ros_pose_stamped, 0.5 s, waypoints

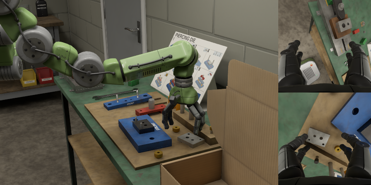R 593 -309 70, -1 0 -100, -60 80 0, 90, tips 18 -52 147, 18 53 147, -18 53 147, -18 -52 146. L 287 521 166, 44 21 -87, 86 -38 34, 126, tips 18 74 147, 18 -74 147, -18 -74 147, -18 74 147. Base. Camera 14 -1324 616, 36 87 -34, 92 -40 -4
right_pose: {position: {x: 0.5930, y: -0.3091, z: 0.0703}, orientation: {x: 0.316, y: -0.949, z: 0.000, w: 0.003}}
right_gripper: {position: 0.0897}
right_thumb: {thumb_x: 0.0184, thumb_y: -0.0525, thumb_z: 0.1466}
right_index: {index_x: 0.0184, index_y: 0.0532, index_z: 0.1470}
right_middle: {middle_x: -0.0184, middle_y: 0.0530, middle_z: 0.1469}
right_ring: {ring_x: -0.0184, ring_y: -0.0524, ring_z: 0.1465}
left_pose: {position: {x: 0.2865, y: 0.5210, z: 0.1663}, orientation: {x: 0.793, y: 0.554, z: 0.251, w: 0.042}}
left_gripper: {position: 0.1261}
left_thumb: {thumb_x: 0.0184, thumb_y: 0.0740, thumb_z: 0.1466}
left_index: {index_x: 0.0184, index_y: -0.0741, index_z: 0.1465}
left_middle: {middle_x: -0.0184, middle_y: -0.0741, middle_z: 0.1465}
left_ring: {ring_x: -0.0184, ring_y: 0.0741, ring_z: 0.1465}
base: {forward: 0.0000, left: 0.0000, turn_left: 0.000}

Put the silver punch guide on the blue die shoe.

right_pose: {position: {x: 0.6101, y: -0.3261, z: 0.0463}, orientation: {x: 0.123, y: -0.992, z: 0.001, w: -0.001}}
right_gripper: {position: 0.0899}
right_thumb: {thumb_x: 0.0184, thumb_y: -0.0526, thumb_z: 0.1465}
right_index: {index_x: 0.0184, index_y: 0.0529, index_z: 0.1470}
right_ring: {ring_x: -0.0184, ring_y: -0.0527, ring_z: 0.1464}
left_pose: {position: {x: 0.2868, y: 0.5209, z: 0.1663}, orientation: {x: 0.793, y: 0.554, z: 0.251, w: 0.042}}
base: {forward: 0.0001, left: 0.0000, turn_left: 0.000}
